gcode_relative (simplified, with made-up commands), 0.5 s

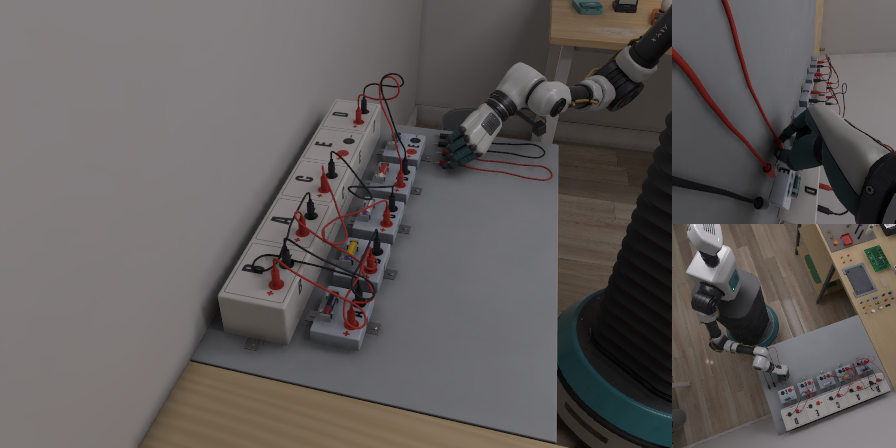R 516 -377 834, 48 -53 -70, 75 66 1, 0, tips 15 38 124, 17 59 127, 6 43 69, -9 40 61, -21 40 55. Base. Camera 1333 447 1576, -42 -66 -63, -84 55 -2

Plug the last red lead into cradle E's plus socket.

G91 G1 X0.3 Y-0.4 Z9.8 A0.7 B0.0 C0.1 S0.2
M100 (middle) 0.0 0.1 -4.0
M100 (ring) 0.0 0.8 -3.4
M100 (little) -0.4 -0.2 -1.4
